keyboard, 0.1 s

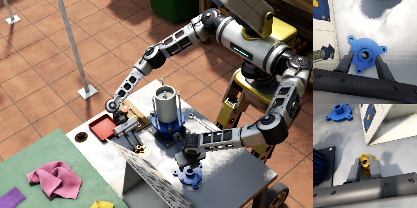R -218 1411 1125, 48 64 -60, -78 0 -63, 21. L -3 1368 972, -10 97 24, 92 0 39, 54. Base. Camera 1438, -7 71 70, 100 10 0

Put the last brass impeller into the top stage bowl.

R> x19
